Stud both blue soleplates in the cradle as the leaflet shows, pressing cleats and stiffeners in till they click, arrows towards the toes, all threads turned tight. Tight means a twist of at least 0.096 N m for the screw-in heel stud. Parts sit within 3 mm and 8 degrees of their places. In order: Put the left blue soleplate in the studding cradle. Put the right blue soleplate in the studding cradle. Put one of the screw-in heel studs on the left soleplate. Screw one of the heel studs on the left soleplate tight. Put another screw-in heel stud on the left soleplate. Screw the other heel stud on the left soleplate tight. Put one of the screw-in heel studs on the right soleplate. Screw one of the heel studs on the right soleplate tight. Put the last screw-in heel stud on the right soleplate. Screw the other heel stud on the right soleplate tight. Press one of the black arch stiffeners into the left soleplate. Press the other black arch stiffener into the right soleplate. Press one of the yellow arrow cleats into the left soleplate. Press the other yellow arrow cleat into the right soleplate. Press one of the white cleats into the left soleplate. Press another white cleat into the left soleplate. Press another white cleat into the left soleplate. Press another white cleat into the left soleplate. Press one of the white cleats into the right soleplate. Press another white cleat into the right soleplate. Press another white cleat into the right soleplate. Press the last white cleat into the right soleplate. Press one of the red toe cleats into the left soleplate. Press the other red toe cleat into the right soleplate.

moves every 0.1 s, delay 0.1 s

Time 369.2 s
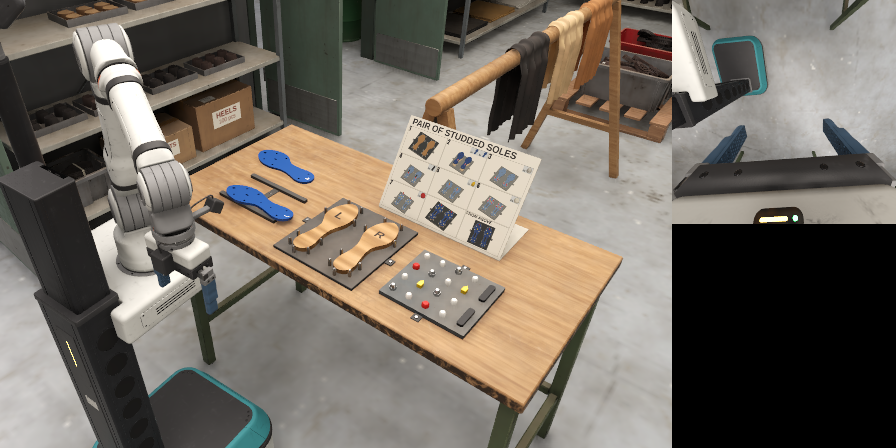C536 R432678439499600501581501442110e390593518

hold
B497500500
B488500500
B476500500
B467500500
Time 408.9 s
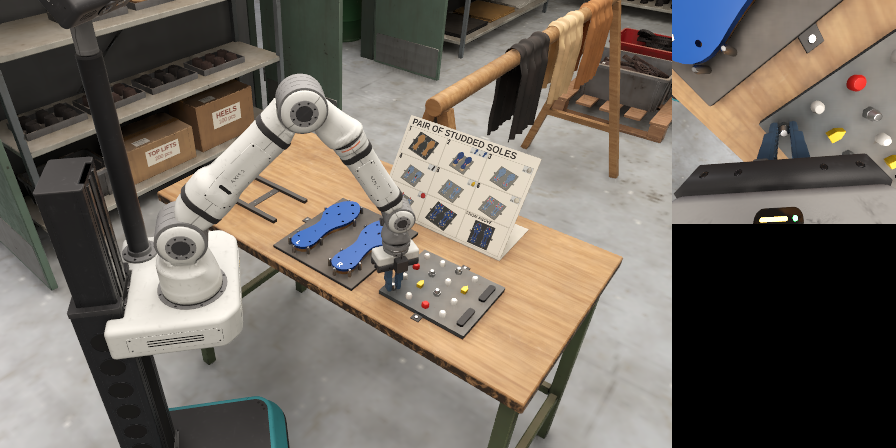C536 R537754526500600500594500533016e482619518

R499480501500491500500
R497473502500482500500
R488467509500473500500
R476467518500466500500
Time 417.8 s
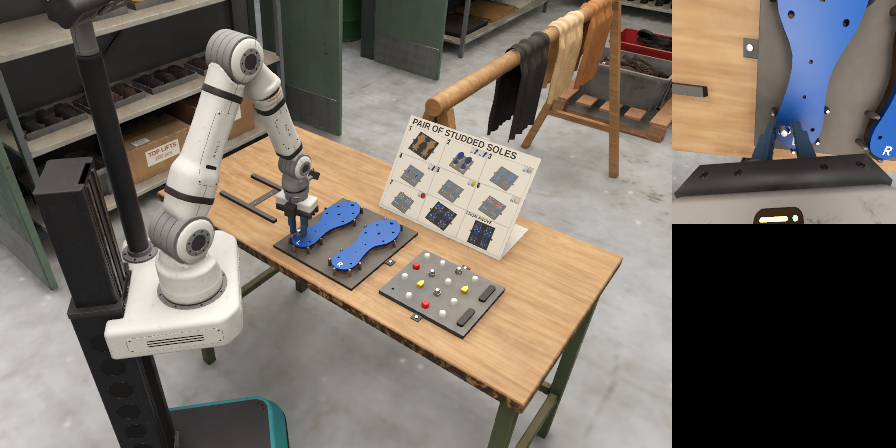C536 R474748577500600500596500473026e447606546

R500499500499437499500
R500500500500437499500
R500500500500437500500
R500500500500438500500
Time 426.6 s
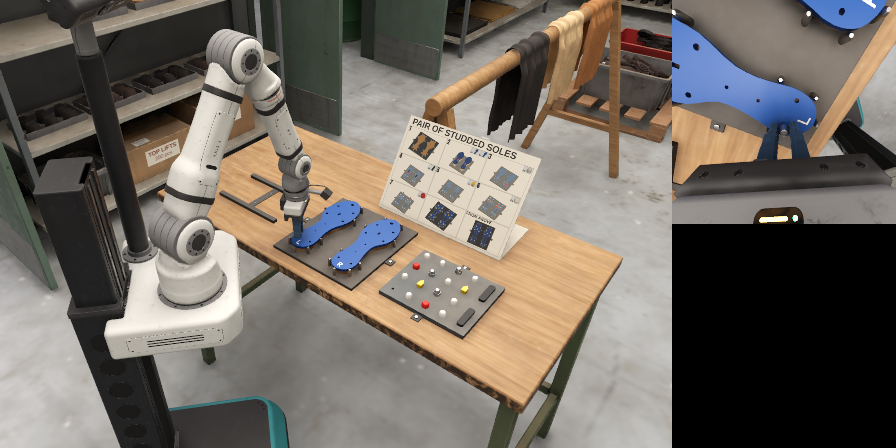C536 R474749577500600500459500409016e447606546

R500500500500563500500
R500500500501563500500
R500499500501563500500
R500499500501563500500
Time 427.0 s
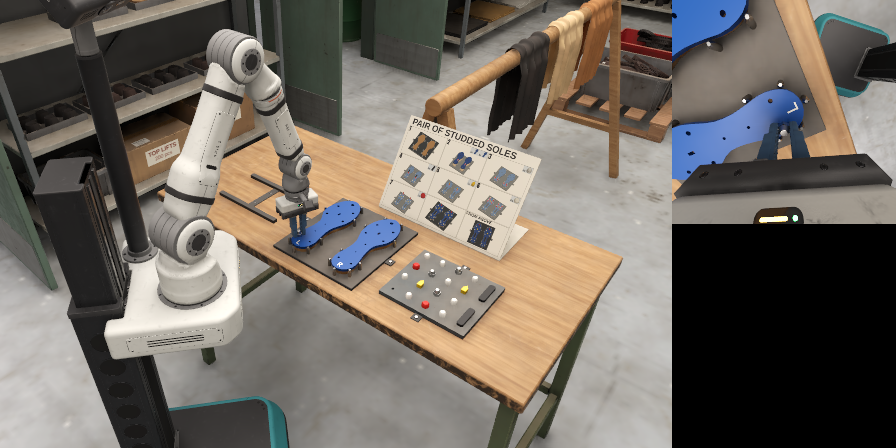C536 R474749577500600500404500472016e447606546

R501500500500563500500
R501500500500559500510
R500499500500538499500
R500499500500516499500
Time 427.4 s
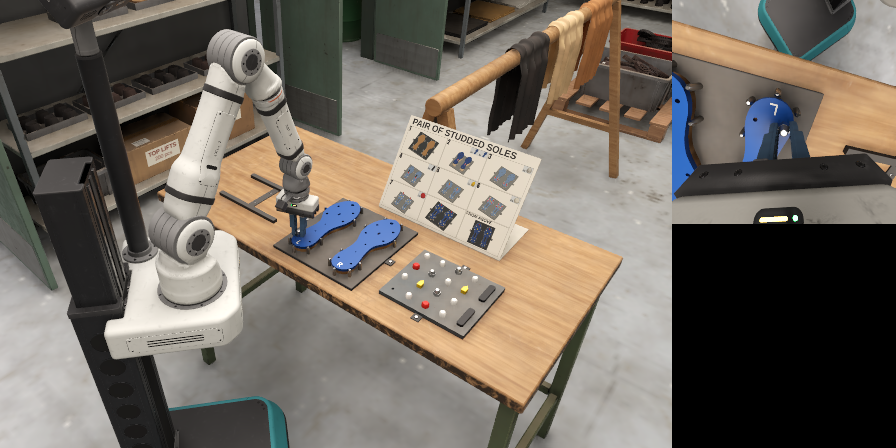C536 R474749577499600500411500546016e447606547

hold
R500500500501496500500
R500500500500475500500
R500500500500453500500
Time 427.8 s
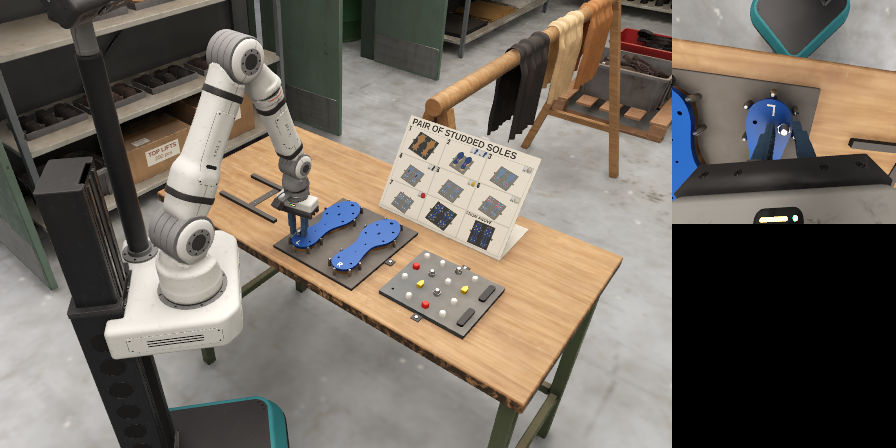C536 R474749577500600500407500537026e447606546

R500500500500440499500
R500500500500438500500
R499500500500437500500
R500500500500437500500
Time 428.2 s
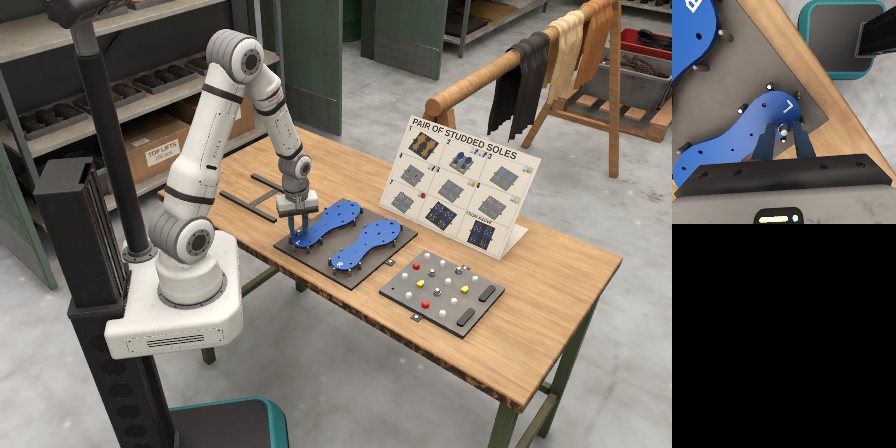C536 R474749577500600500411500455026e447606546

R500500500500437499500
R500499500500437499500
R500499500499437499500
R500500500499437500500
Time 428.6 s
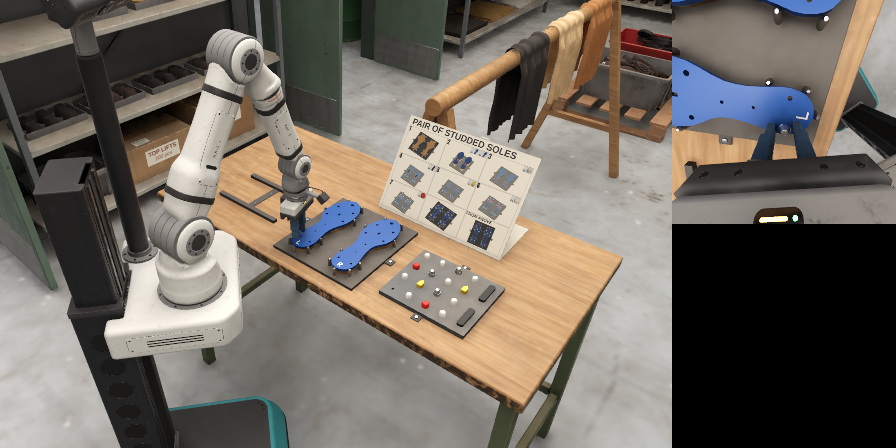C536 R474749577500600500477500403026e447606546

R500500500499437500500
R500500500500437500500
R500500500500437500500
R500500500500437500500
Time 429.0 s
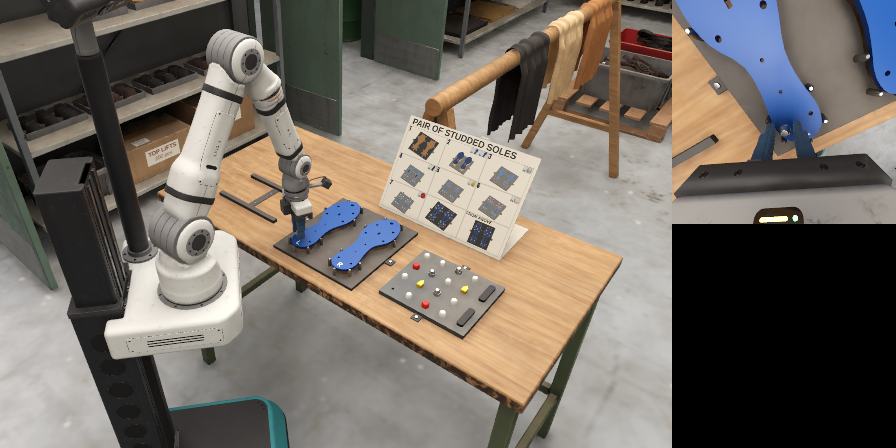C536 R474749577500600500560500420026e447606546

R500500500500437499500
R500500499500437499500
R500499499499437499500
R500499500499438500500
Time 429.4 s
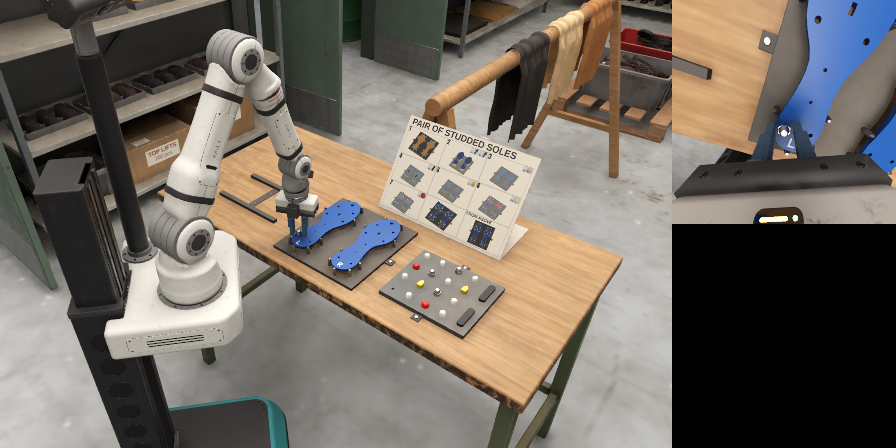C536 R474749577500600500600500494026e447606546

R500500501500438500500
R500500500500437500500
R500500499500437499500
R500500500500437499500
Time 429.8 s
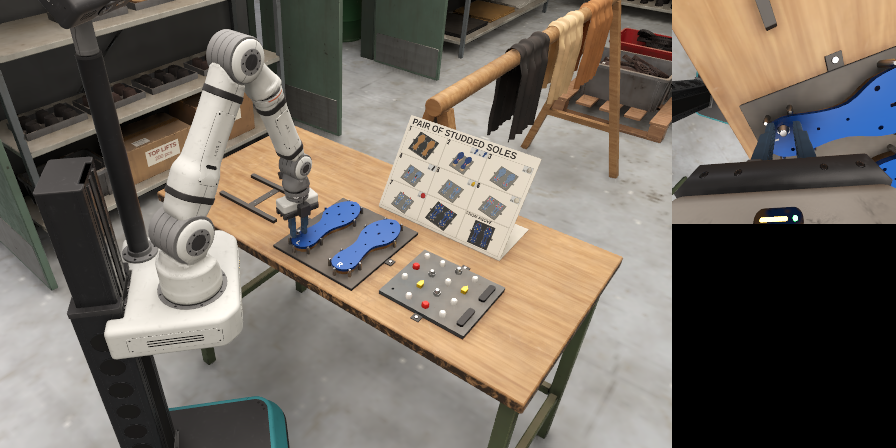C536 R474749577500600500569500573026e447606546

R500500500500437499500
R500500500500441500475
R500500500500461500500
hold
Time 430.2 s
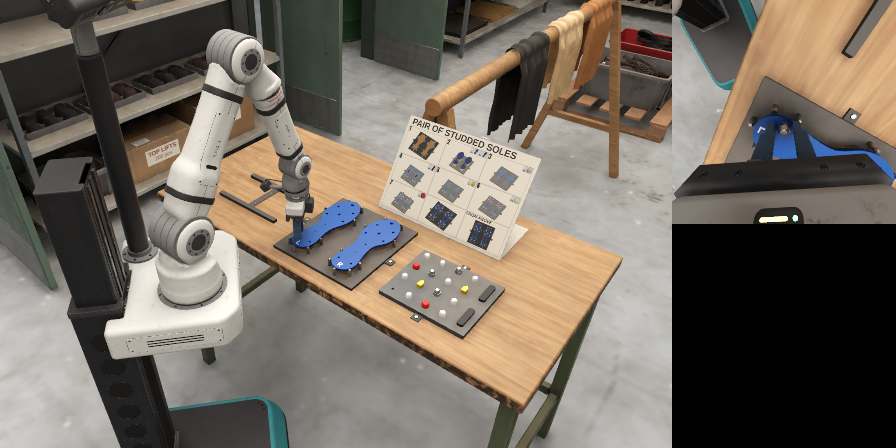C536 R474749577500600500500500600019e447606546

hold
R500499500500500500500
hold
R500500500500504500500
R500500500500524500500
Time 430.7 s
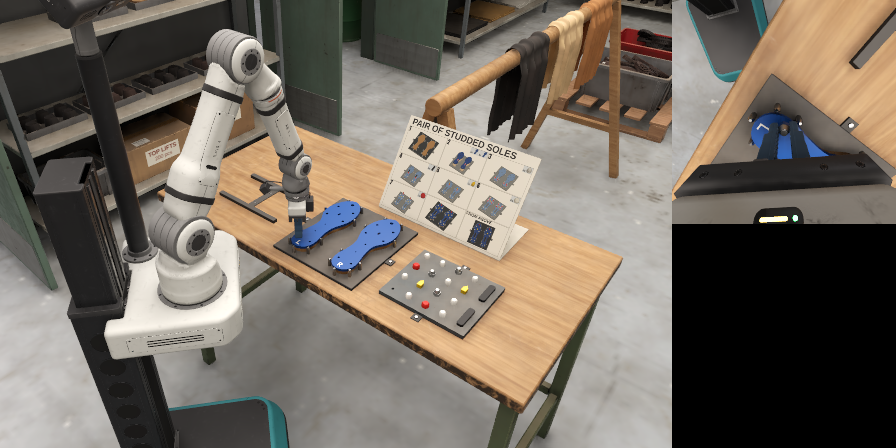C536 R474749577500600500498500600016e447606546

R500500500500547500500
R500500500500560500500
R500500500500563500500
R500500500500563500500
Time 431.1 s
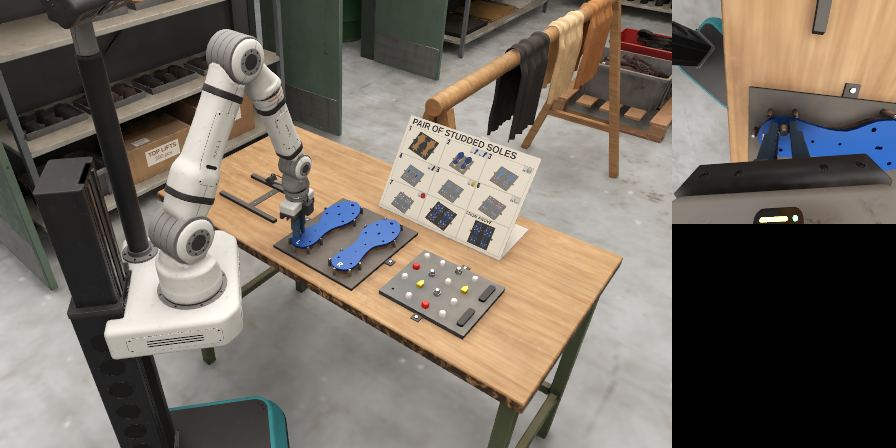C536 R474749577500600500557500582016e447606547

R500500500500563501500
R500500500501563501500
R500500500501563500500
R500500500500563500500
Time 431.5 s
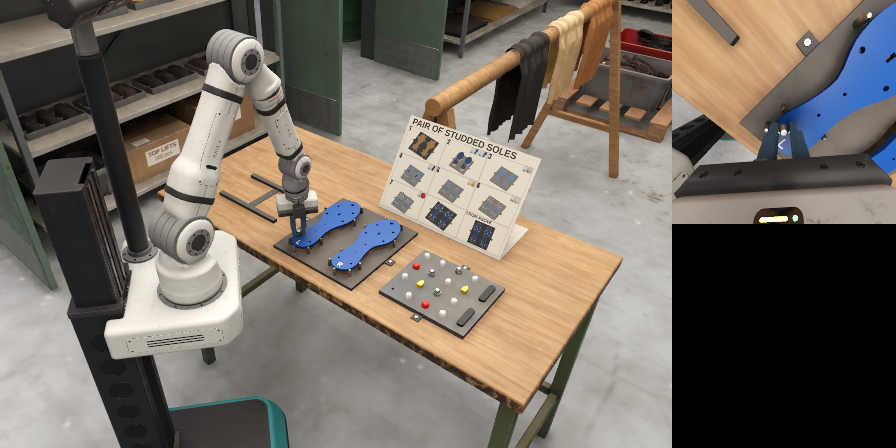C536 R474749577500600500600500508016e447606547

R500500500500563501500
R500500501501563501500
R500500500501563500500
R500500500501563500500
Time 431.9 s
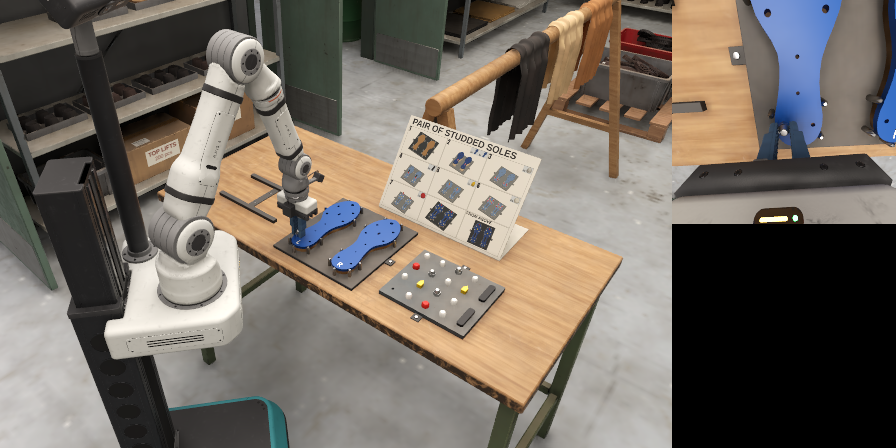C536 R474749577500600500562500422016e447606547

R500500500501563500500
R500500500501563500500
R500500500501563500500
R500500500501563500500
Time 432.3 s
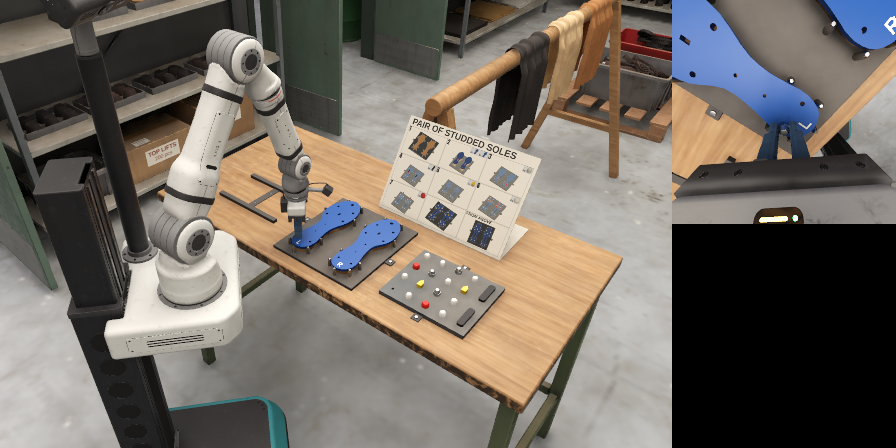C536 R474749577500600500491500400016e447606547

R500500500501563500500
R500500500501563500500
R500500500501563500500
R500500500501563500500
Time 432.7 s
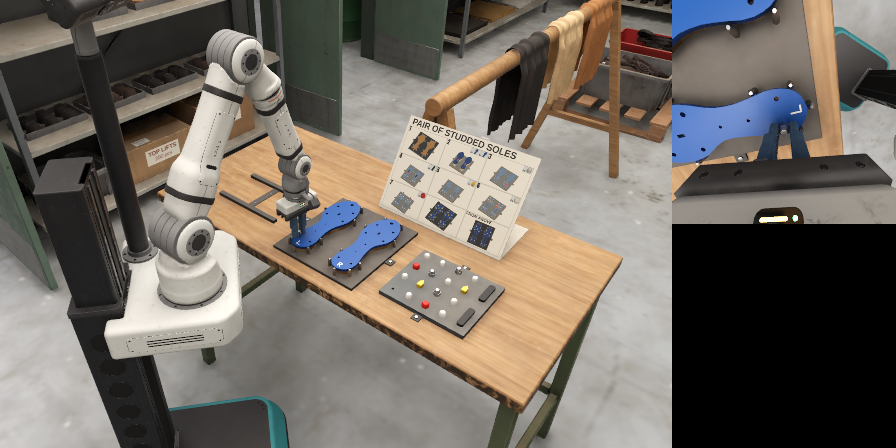C536 R474749577500600500412500452016e447606547

R500500500501563500500
R500500500501563500500
R500500500501559500510
R500500500501538500500
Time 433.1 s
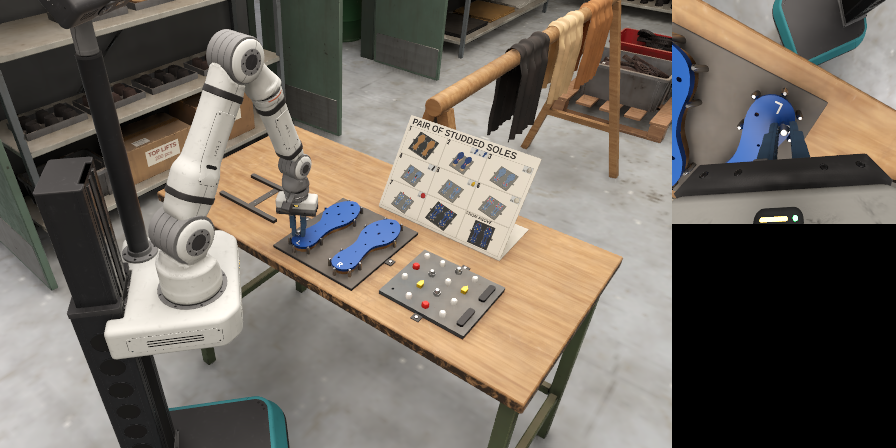C536 R474749577500600500406500535016e447606547

R500500500500516500500
hold
hold
hold
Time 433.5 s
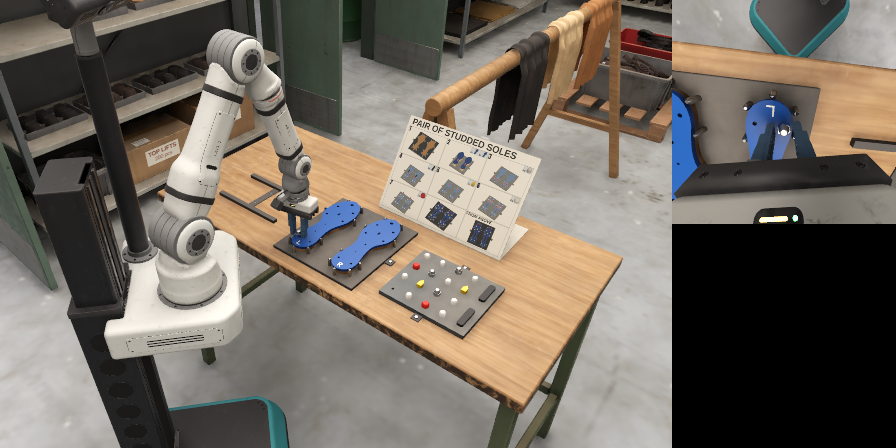C536 R474749577500600500412500548026e447606547

R499499500500476500500
R499499500500453500500
R500499500500441500500
R500500500500440500500
